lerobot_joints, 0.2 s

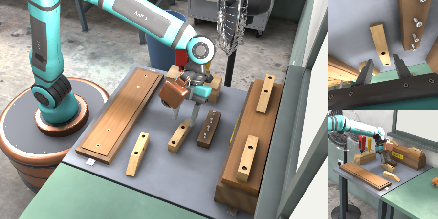R joints -8 13 98 -33 74 104, 772 -20 67, 4 -52 -85, 100 7 0, 48. Camera 1087 -575 800, -39 56 -73, 84 54 -3
{"j1.pos": -7.8, "j2.pos": 12.8, "j3.pos": 97.5, "j4.pos": -32.8, "j5.pos": 74.4, "j6.pos": 104.2, "grip.pos": 43}

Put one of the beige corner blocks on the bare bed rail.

{"j1.pos": -6.9, "j2.pos": 13.3, "j3.pos": 98.7, "j4.pos": -33.2, "j5.pos": 72.5, "j6.pos": 104.4, "grip.pos": 43}
